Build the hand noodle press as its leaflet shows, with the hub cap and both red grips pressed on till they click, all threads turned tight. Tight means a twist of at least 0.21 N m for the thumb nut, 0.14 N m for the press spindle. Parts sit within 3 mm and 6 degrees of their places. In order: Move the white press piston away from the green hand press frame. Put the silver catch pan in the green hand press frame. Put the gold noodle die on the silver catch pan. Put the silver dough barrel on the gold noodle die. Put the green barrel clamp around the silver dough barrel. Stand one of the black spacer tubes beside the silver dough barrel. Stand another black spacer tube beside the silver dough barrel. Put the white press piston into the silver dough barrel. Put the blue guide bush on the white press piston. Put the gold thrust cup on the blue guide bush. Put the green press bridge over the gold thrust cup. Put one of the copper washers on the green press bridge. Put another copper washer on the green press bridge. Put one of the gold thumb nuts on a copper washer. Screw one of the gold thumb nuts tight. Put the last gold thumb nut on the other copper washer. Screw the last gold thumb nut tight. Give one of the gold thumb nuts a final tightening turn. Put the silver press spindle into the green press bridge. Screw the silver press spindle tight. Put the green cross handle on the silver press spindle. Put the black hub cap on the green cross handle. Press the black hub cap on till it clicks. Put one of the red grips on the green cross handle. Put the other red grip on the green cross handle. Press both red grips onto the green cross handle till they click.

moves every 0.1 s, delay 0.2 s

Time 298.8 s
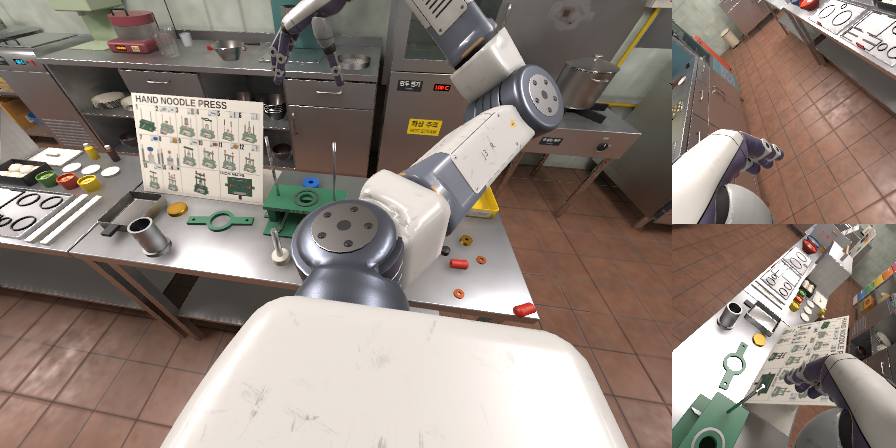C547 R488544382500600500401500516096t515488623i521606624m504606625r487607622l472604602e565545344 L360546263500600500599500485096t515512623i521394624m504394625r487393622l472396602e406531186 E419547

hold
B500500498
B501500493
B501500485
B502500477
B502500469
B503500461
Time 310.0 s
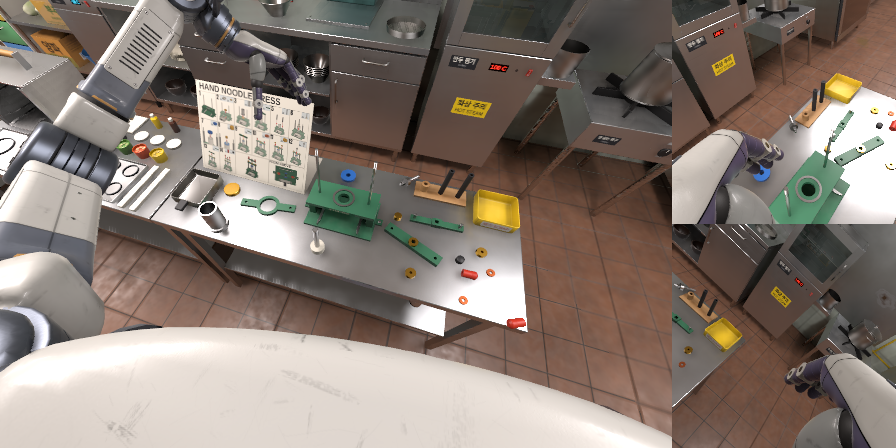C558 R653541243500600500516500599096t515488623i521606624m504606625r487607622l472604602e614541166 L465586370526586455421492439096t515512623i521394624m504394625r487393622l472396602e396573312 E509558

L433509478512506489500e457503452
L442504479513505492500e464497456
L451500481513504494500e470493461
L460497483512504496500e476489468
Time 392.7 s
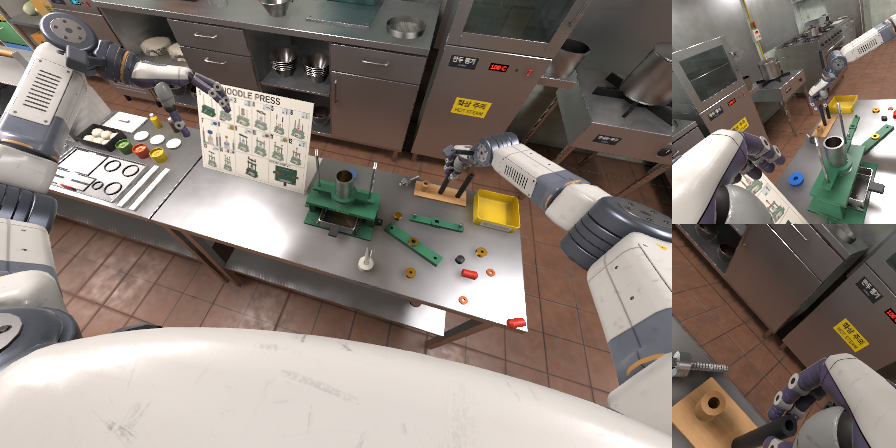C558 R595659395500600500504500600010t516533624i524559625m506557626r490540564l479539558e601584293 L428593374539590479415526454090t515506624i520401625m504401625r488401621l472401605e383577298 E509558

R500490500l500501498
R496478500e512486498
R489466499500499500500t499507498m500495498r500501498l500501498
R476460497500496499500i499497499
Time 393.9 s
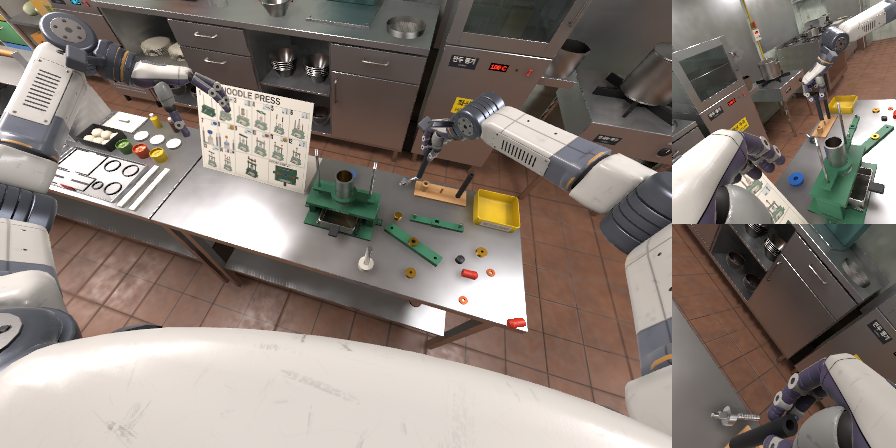C558 R564630390501600500489500599009t515533625i524558625m506557626r490542557l478541551e605570295 L428593374539590479415526454090t515506624i520401625m504401625r488401621l472401605e383578298 E509558

R445468492500493501500e483487514
R446469492500493500500e480487515
R446468493500493500500e478485515
R445469493500492500500e474486516
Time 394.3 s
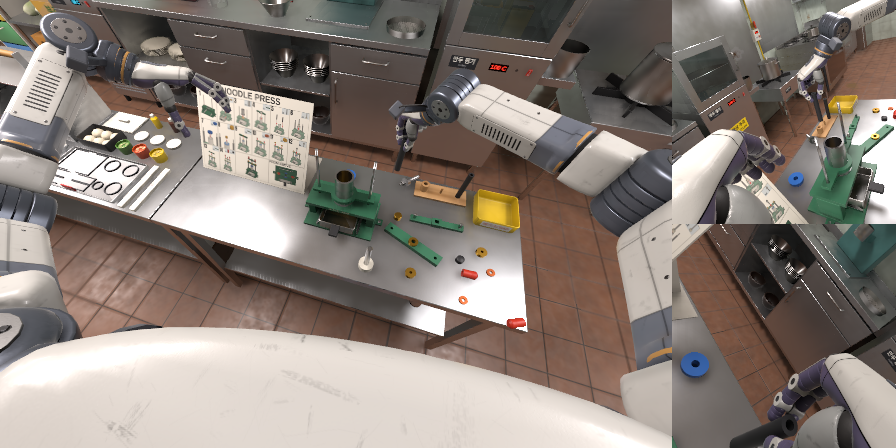C558 R543619387500600500479500598009t515533624i524558625m506557626r490543556l478541551e599565300 L428593374539590479415526454090t515506624i520401625m504401625r488401621l472401605e383578298 E509558

R445469492499492501500e472485516
R445468492499492500500e471484514
R446469492500492500500e469482514
R445468493500492500500
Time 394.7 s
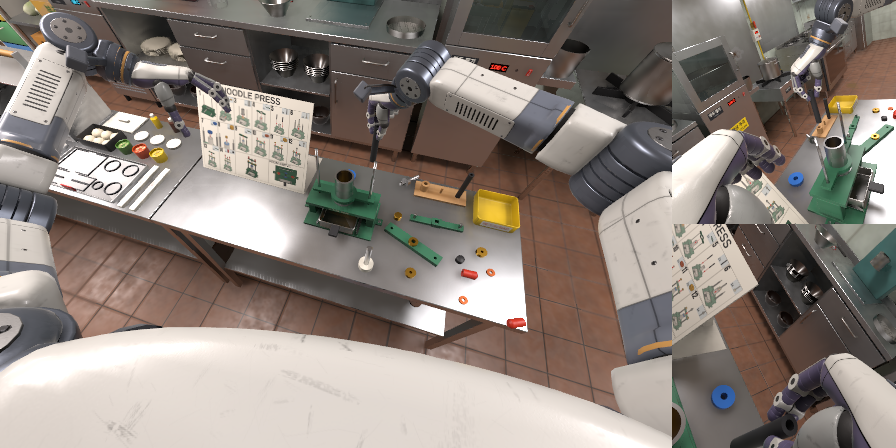C558 R522607385500600500469500595009t515533624i524558625m506557626r490543556l478541551e589560306 L428593374539590479415526454090t515506624i520401625m504401625r488401621l472401605e383577298 E509558

R445469492500492500500
R447469492500493500500
R450471493500493500500
R460482494500494500500
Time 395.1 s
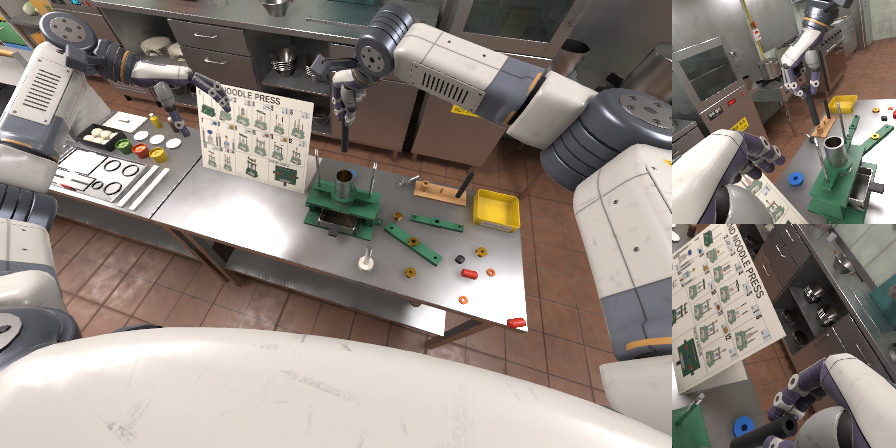C558 R504596382501600500461500592009t515533624i523558625m506557626r490543556l478541551e579555309 L428592374539590479415526454090t515506624i520401625m504401625r488401621l472401605e383577298 E509558

R475496496
R490507498 L500500500
R497507500
hold
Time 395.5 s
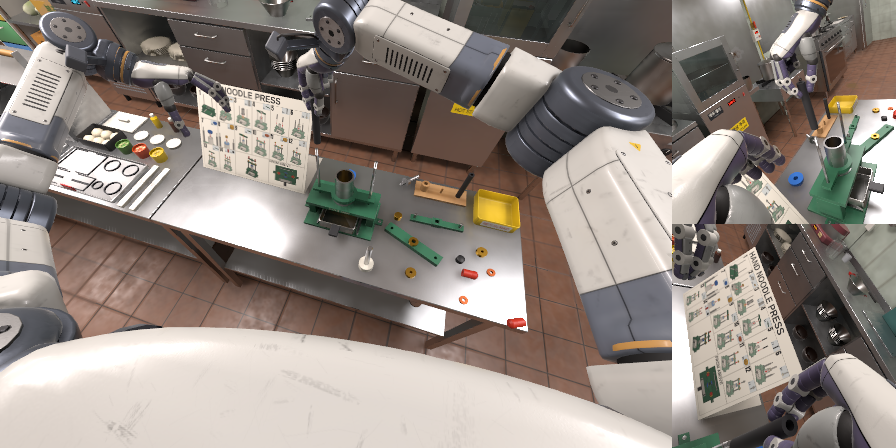C558 R488589380501600500454501589009t515533624i523558625m506557626r490543556l478541551e567552312 L428592374539590479415526454090t515506624i520401625m504401625r488401621l472401605e384577298 E509558

hold
hold
hold
R501502501
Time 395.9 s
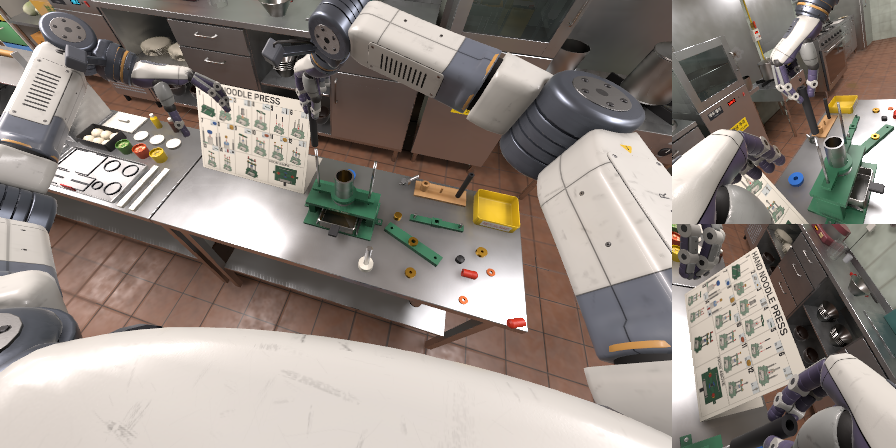C558 R487591380501600500454500589009t515533624i523558625m506557626r490543556l478541551e567552312 L428592374539590479415526454090t515506624i520401625m504401625r488401621l472401605e383577298 E509558

R502504502
R502506503
R501506502
R500506501
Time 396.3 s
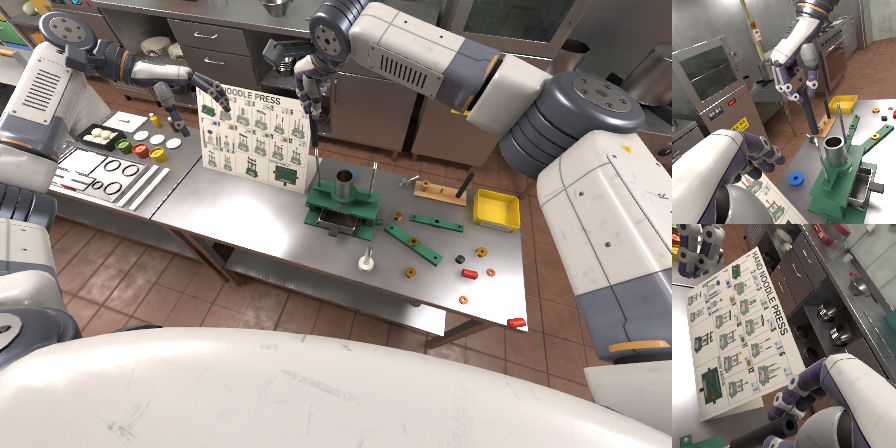C558 R488592380501600500454500589009t515533624i523558625m506557626r490543556l478541551e567553312 L428592374539590479415526454090t515506624i520401625m504401625r488401621l472401605e383577298 E509558

R500507501
R500507500
R500507500
R500506499501500500500
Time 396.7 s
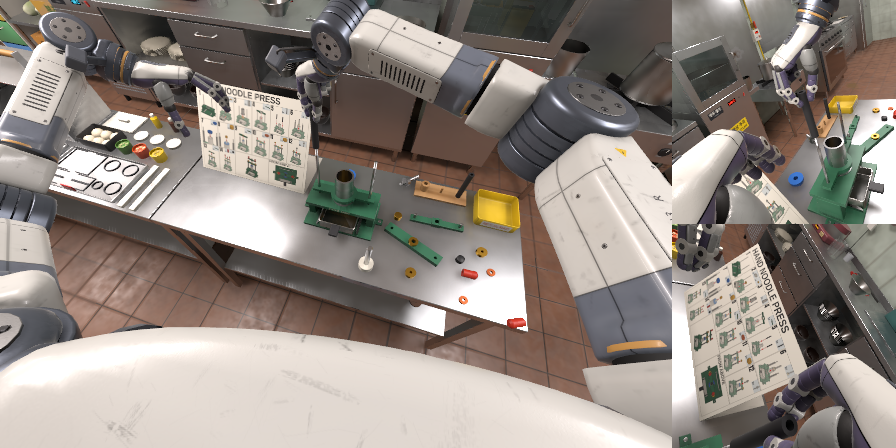C558 R488594381501600500454500589009t515533624i523558625m506557626r490543556l478541551e567554312 L428592374539590479415526454090t515506624i520401625m504401625r488401621l472401605e383577298 E509558

R500506499
R500505498502500500500t499509498i500498499
R500505498e504500499
R500506499e503501499
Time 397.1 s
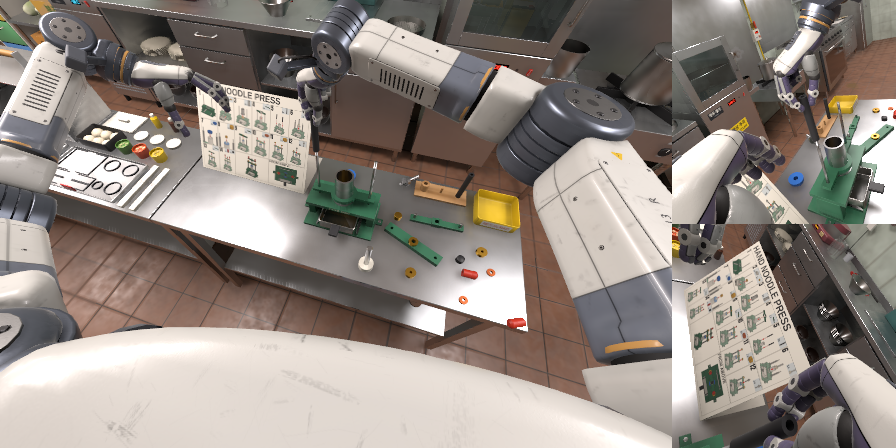C558 R488597381501600501454499589009t515533624i524558625m506557626r490543556l478541551e567556312 L428592374539590479415526454090t515506624i520401625m504401625r488401621l472401605e383577298 E509558

R500506499501500500500e503501499
R499507499e501502500
R500506500 Le498498500
R500505500
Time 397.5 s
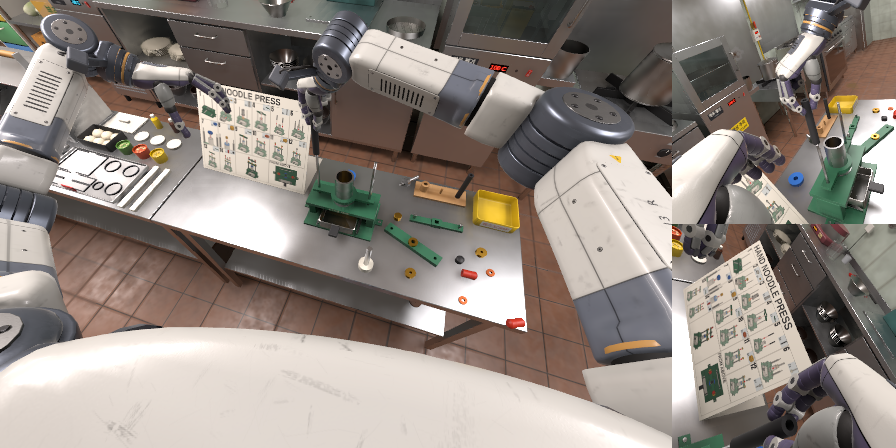C558 R488599380501600503454498589009t515533625i524558625m506557626r490543556l478541551e568556312 L428593374539590479415526454090t515506624i520401625m504401625r488401621l472401605e383578298 E509558

R500504500
hold
R500500500 L500500500
hold
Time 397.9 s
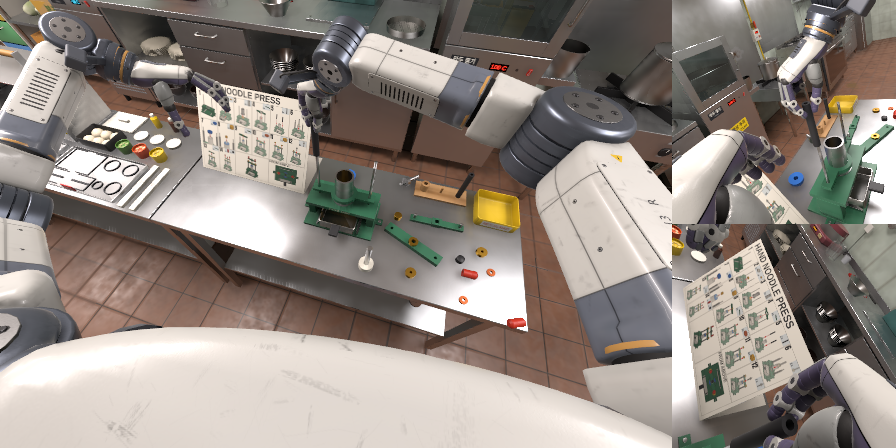C558 R488600380501600503454498589009t515533625i524558625m506557626r490543556l478541551e568556312 L428592374539590479415526454090t515506624i520401625m504401625r488401621l472401605e383576298 E509558

hold
hold
hold
hold
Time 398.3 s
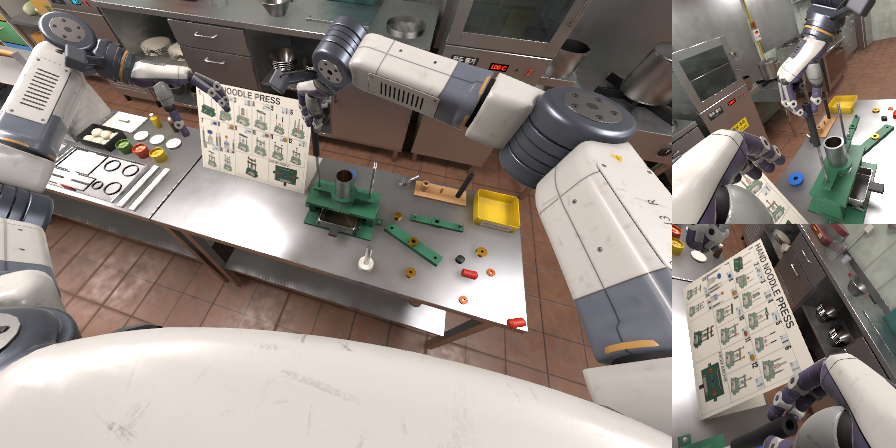C558 R488600380501600503454498589009t515533625i524558625m506557626r490543556l478541551e568556312 L428592374539590479415526454090t515506624i520401625m504401625r488401621l472401605e383576298 E509558

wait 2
R500501500
R500501499
hold
R501501499
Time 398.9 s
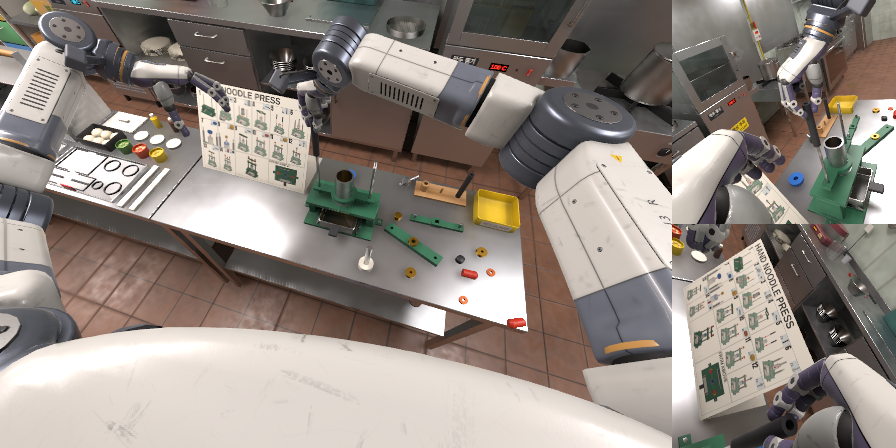C558 R488600380501600503454498589009t515533625i524558625m506557626r490543556l478541551e568556312 L428592374539590479415526454090t515506624i520401625m504401625r488401621l472401605e383576298 E509558

R501502501
hold
R501501502
R500501501m499493496
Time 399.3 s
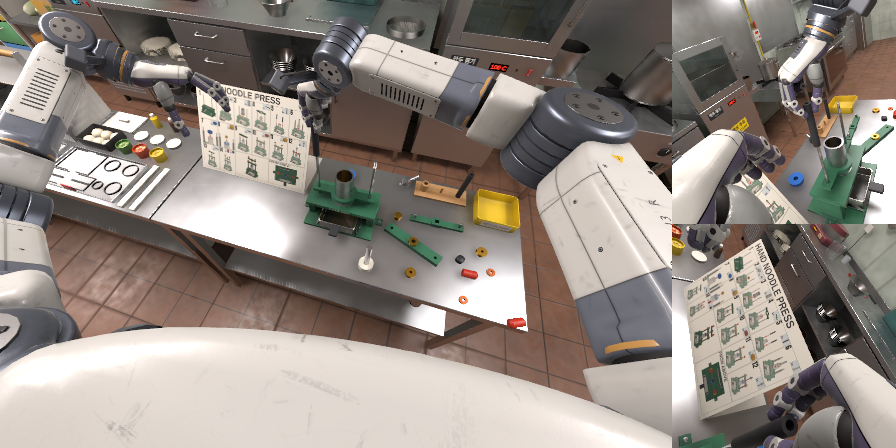C558 R488600380501600503454498589009t515533625i524558625m506557626r490543556l478541551e569556312 L428592374539590479415526454090t515506624i520401625m504401625r488401621l472401605e383576298 E509558

R499501502
hold
R498501500
hold
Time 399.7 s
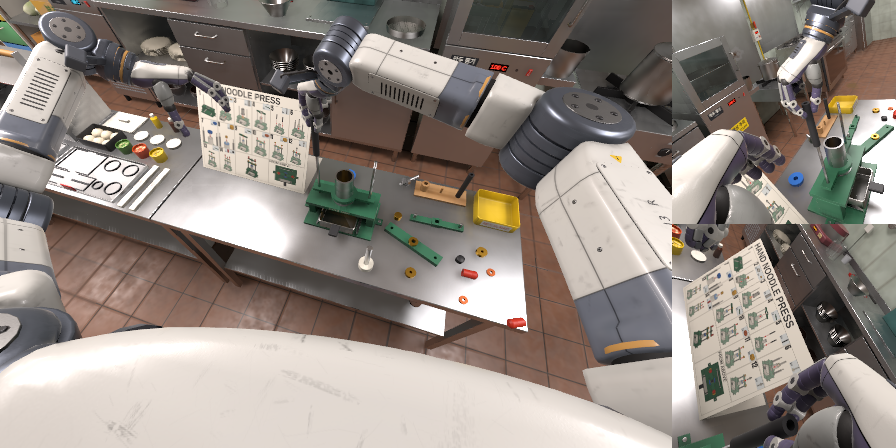C558 R488600381501600503454498589009t515533625i524558625m506556625r490543556l478541551e568556312 L428592374539590479415526454090t515506624i520401625m504401625r488401621l472401605e383576298 E509558

R499501499
R500501499
R501501499
hold
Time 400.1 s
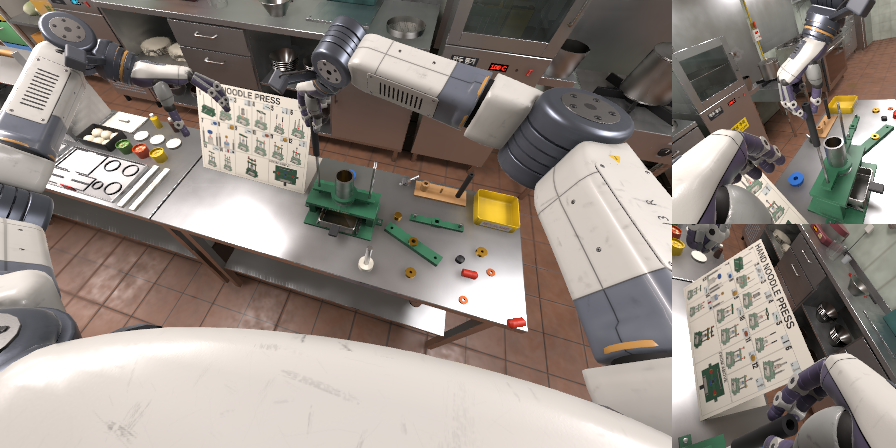C558 R488600380501600503454498589009t515533625i524558625m506556625r490543556l478541551e568556312 L428592374539590479415526454090t515506624i520401625m504401625r488401621l472401605e383577298 E509558

R501501501
hold
hold
hold
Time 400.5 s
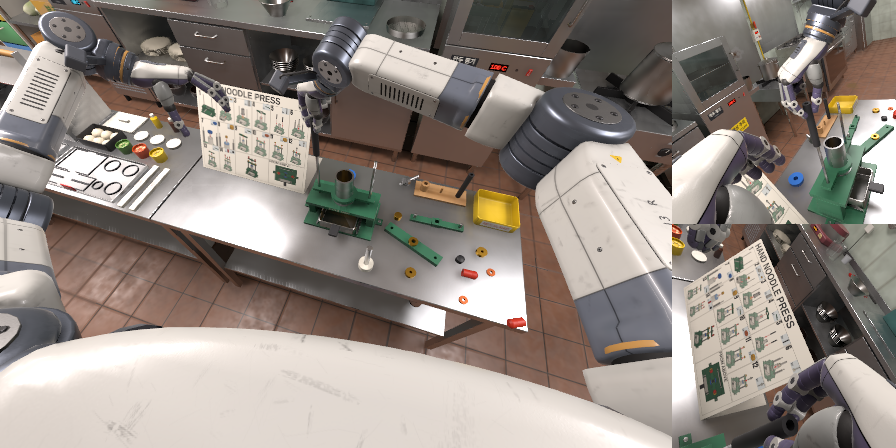C558 R488600380501600503454498589009t515533625i524558625m506556625r490543556l478541551e568556312 L428592374539590479415526454090t515506624i520401625m504401625r488401621l472401605e383577298 E509558

hold
R499501500
R499501499
R500501499
R502501499t500509497m500494498
hold
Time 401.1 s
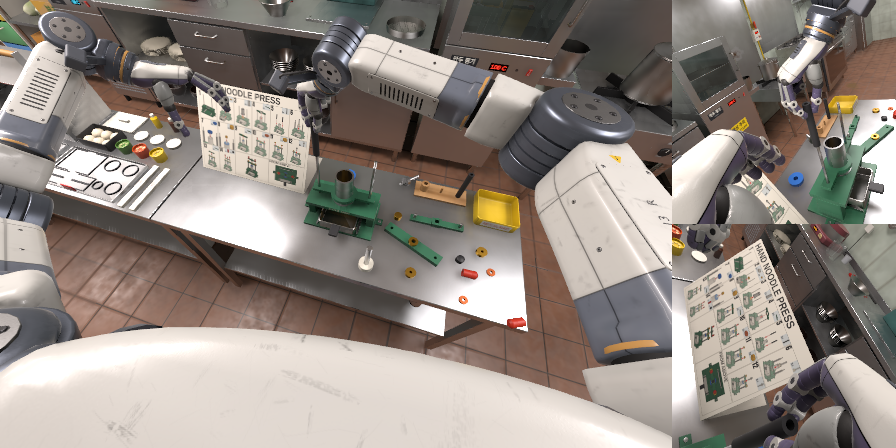C558 R488600380501600503454498589009t515533625i524558625m506556625r490543556l478541551e568556312 L428592374539590479415526454090t515506624i520401625m504401625r488401621l472401605e383577298 E509558

R502502501
R501501503
hold
R499501503
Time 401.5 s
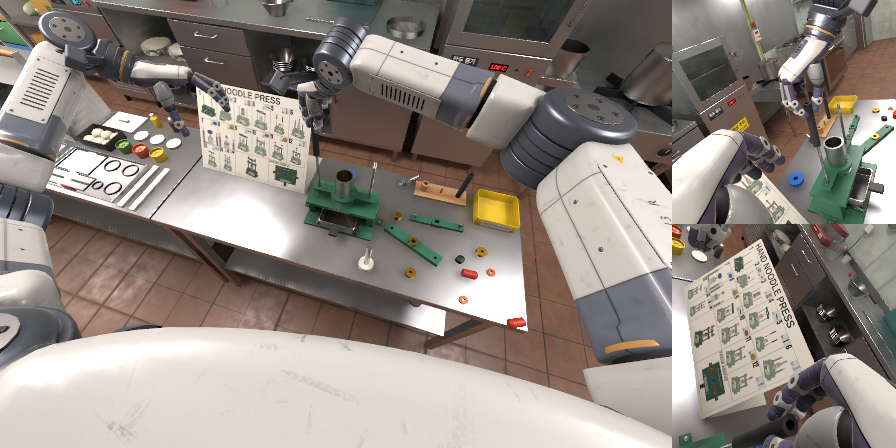C558 R488600380501600503454498589009t515534624i524558625m506557626r490543556l478541551e569557312 L428592374539590479415526454090t515506624i520401625m504401625r488401621l472401605e383576298 E509558

R498501502
R497501501
R497501499
R498500498
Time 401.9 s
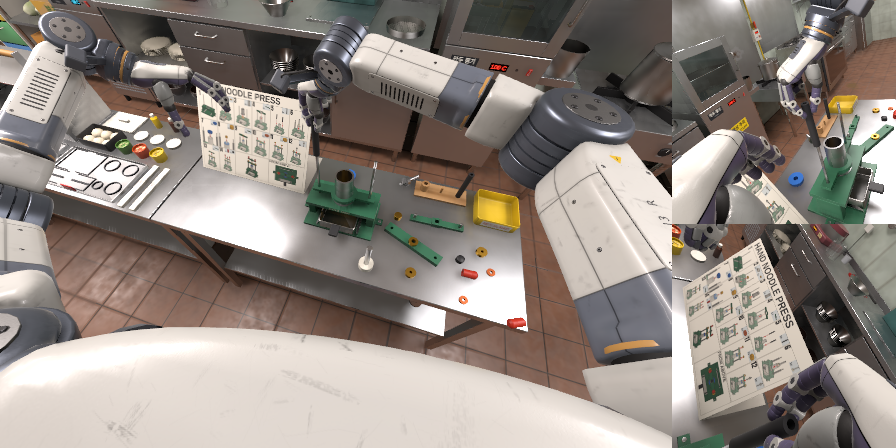C558 R488600381501600503454498589009t515534624i524558625m506557626r490543556l478541551e568557312 L428592374539590479415526454090t515506624i520401625m504401625r488401621l472401605e383576298 E509558

R499500497
R501500497
R502501499
R502502501
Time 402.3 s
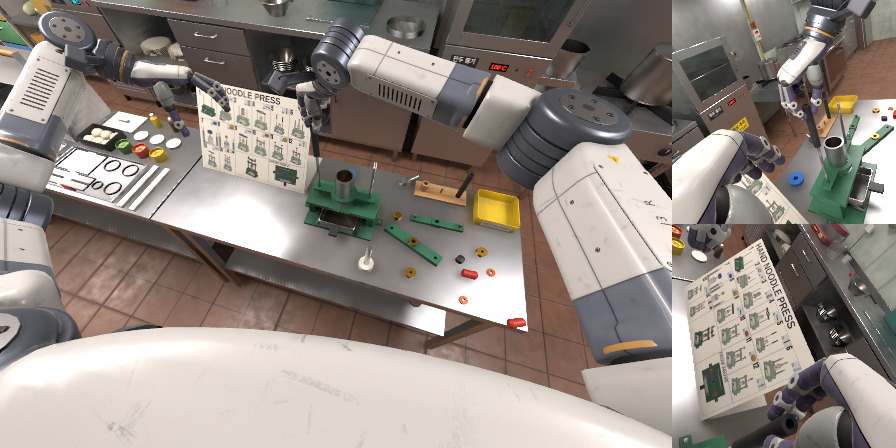C558 R487601380501600503454498589009t515534624i524559625m506557626r490543556l478541551e568557312 L428592374539590479415526454090t515506624i520401625m504401625r488401621l472401605e383576298 E509558

hold
hold
hold
R500505500
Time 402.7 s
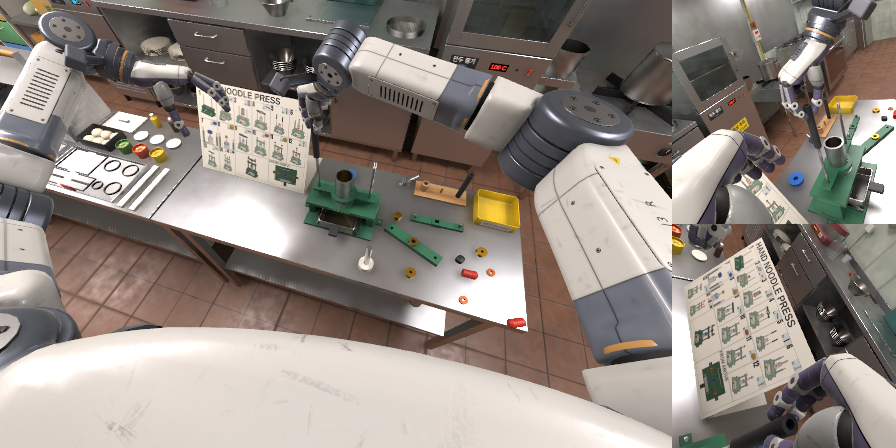C558 R488601380501600503454498589009t515534624i524559625m506557626r490543556l478541551e568557311 L428592374539590479415526454090t515506624i520401625m504401625r488401621l472401605e383576298 E509558

R500512500t500515495i498494498m500490495
R500521500t501524490i498489496m500486492r500500501l500500501
R500525501t501527488i498488495m499484491
R500529500t501527489i498488496r500501500l501500500
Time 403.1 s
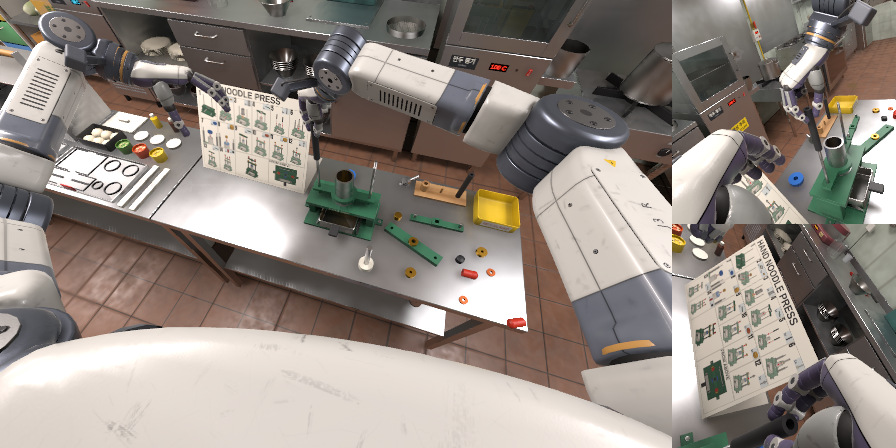C558 R488605380501600503454498589008t515534624i524558625m507557626r490543556l478541551e568559311 L428592374539590479415526454090t515506624i520401625m504401625r488401621l472401605e383576298 E509558

R500529500r500501499l500500499
R500529500t502525490m503485492
R500530502i496486495m503491495
R499531502e497513498
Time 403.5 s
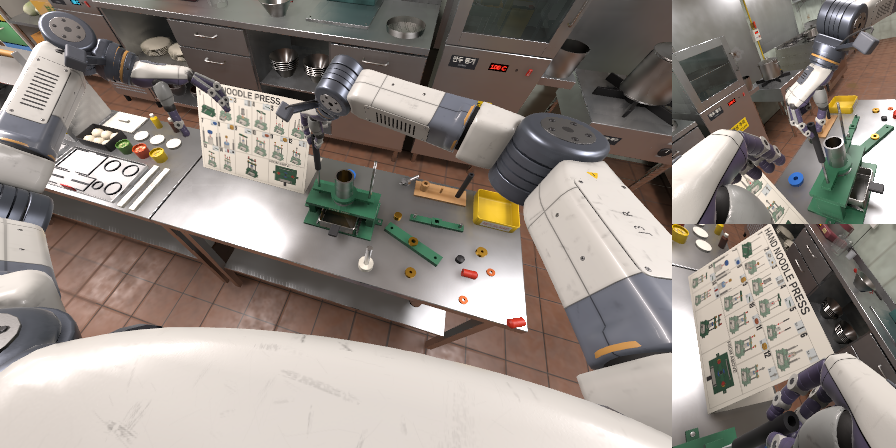C558 R488615380501600503454498589002t514537623i525558625m502549622r490543556l478542551e568565311 L428592374539590479415526454090t515506624i520401625m504401625r488401621l472401605e382577298 E509558

R499530502i496485494m503493496e497512498
R498527501t500524489i496483493m501495497e496511498
R497524501i497485494
R497518500t497525489m500497499
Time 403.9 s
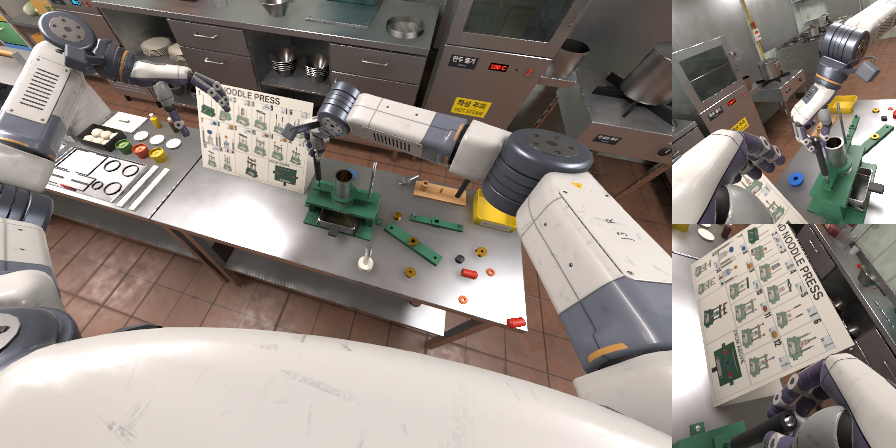C558 R488626380501600503454498589003t518536624i524560626m506549622r490543556l478541551e567570310 L428592374539590479415526454090t515506624i520401625m504401625r488401621l472401605e382576298 E509558

R497512500i496482492m500497498
R497506501
hold
hold
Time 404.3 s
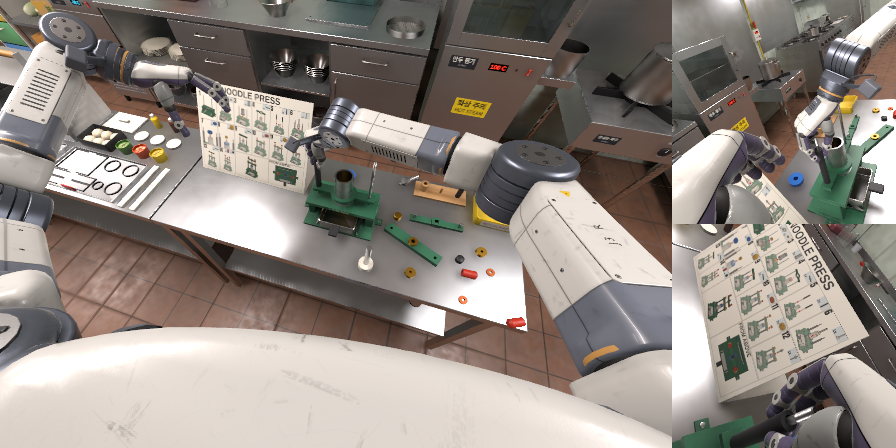C558 R488632380501600503454498589003t516536624i525559625m505549622r490543556l478541551e566573309 L428592374539590479415526454090t515506624i520401625m504401625r488401621l472401605e382577298 E509558

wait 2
R499500501
hold
Ri495482492m501497499
hold
Rt499515495i497488496m500498500
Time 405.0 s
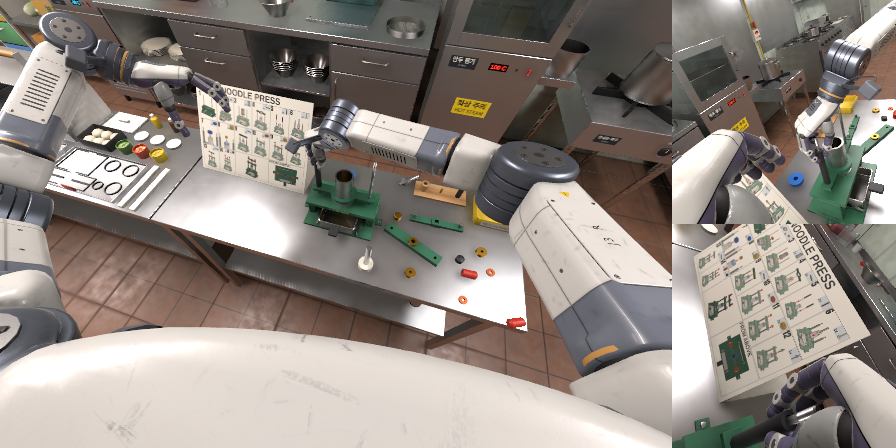C558 R489632380501600503454498589003t516537624i525560625m505550622r490543556l478541551e566573309 L428592374539590479415526454090t515506624i520401625m504401625r488401621l472401605e382577298 E509558

Rt499503499i500497499m500500499
Rt500498500i501501500m500502500
Rt500497500i500503500m500504500
R499500500t499493500i500507500m500512501r500499501l500499501
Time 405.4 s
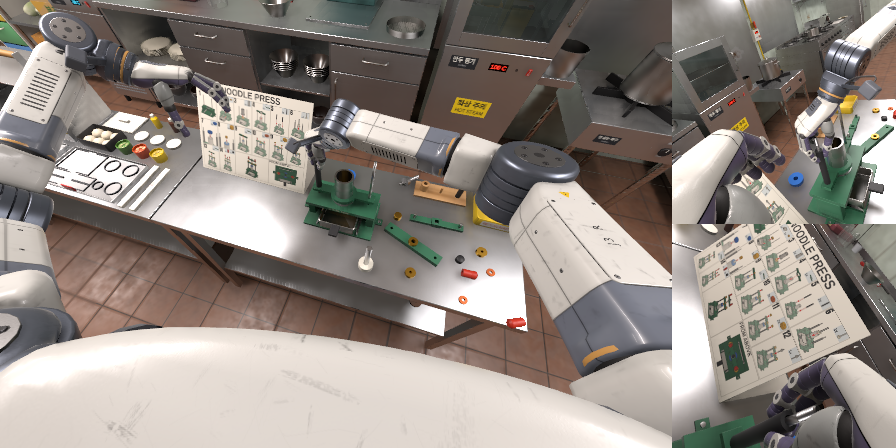C558 R489632380501600503454498589005t516535624i525561626m505550623r490543556l478541551e566573309 L428592374539590479415526454090t515506624i520401625m504401625r488401621l472401605e382577298 E509558

Rt499490500i499509500m500518502r500500503
Ri499505500m500518502r500499504l501498505
R500500500t500497500m501508501r500499503l501499504
Rm501501500r500498506l501498504
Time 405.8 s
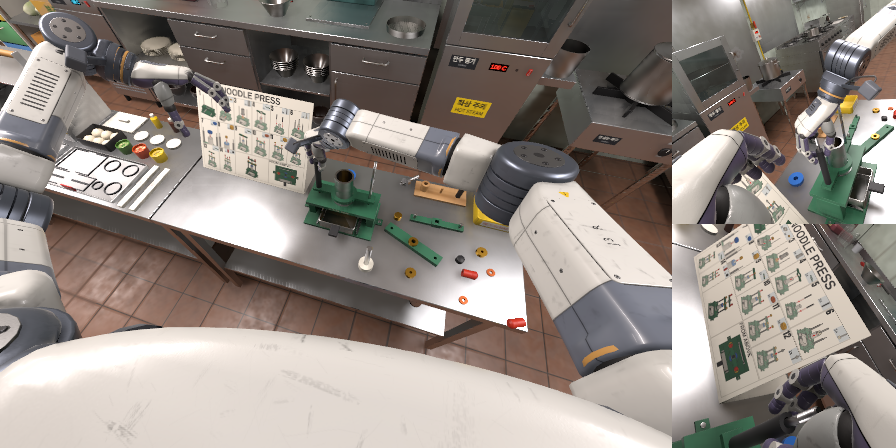C558 R488632380501600503454498589025t515526624i525569626m505565624r490543558l478540552e566573309 L428592374539590479415526454090t515506624i520401625m504401625r488401621l472401605e383577298 E509558

Rm501498500l501500504
R500498500r500498503
R498492500i499499500r500500502l500500502
R498481500l500500501
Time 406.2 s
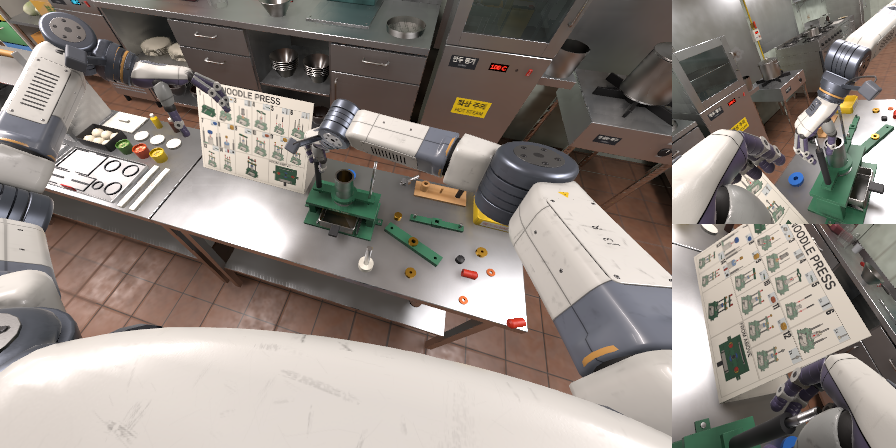C558 R488632380501600503454498589029t515525624i524569626m506569625r490541564l479539557e566573309 L428592374539590479415526454090t515506624i520401625m504401625r488401621l472401605e383577298 E509558

R499468500r500500501l500500501
R507459501
R523459502500502500500
R540467504500505500500t500499500i500501499e532480498
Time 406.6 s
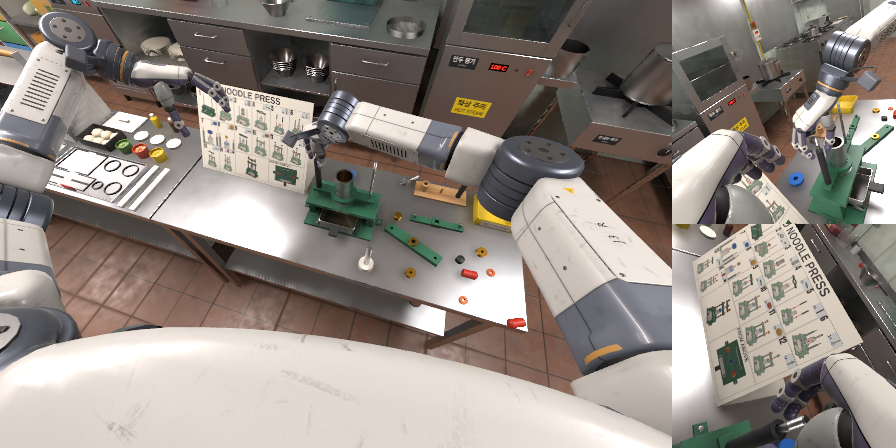C558 R488624380501600503454498589028t515525624i523568626m507569625r490540566l479539559e568569310 L428592374539590479415526454090t515506624i520401625m504401625r488401621l472401605e383577298 E509558

R552477505500507500500
R557484505499507500500i500501500m500501500
R559488505499507501500
R559491506499507500500i500501500
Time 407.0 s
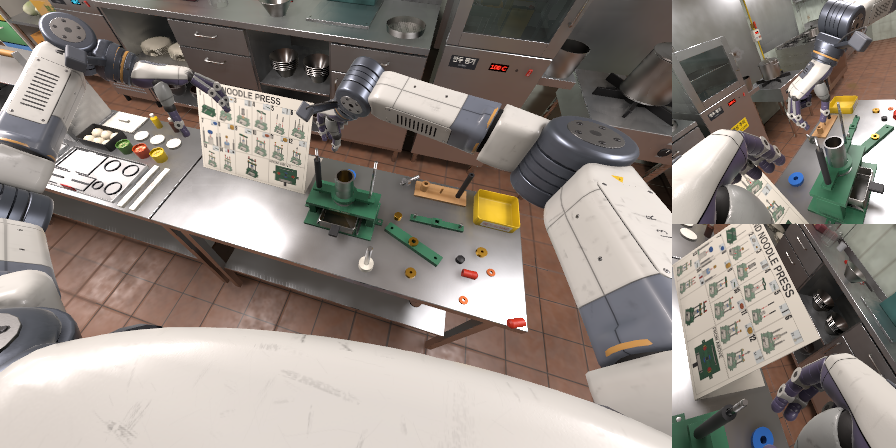C558 R503612382501600503460497592029t515524624i523569625m507569625r490540566l479539560e582563308 L428592374539590479415526454090t515506624i520401625m504401625r488401621l472401605e383577298 E509558

R559494506499507500500e536495485
R559496506499507500500t500499500i500501500m500501500e534495484
R560497506500507500500e533495483
R560499506500508500500e531498482
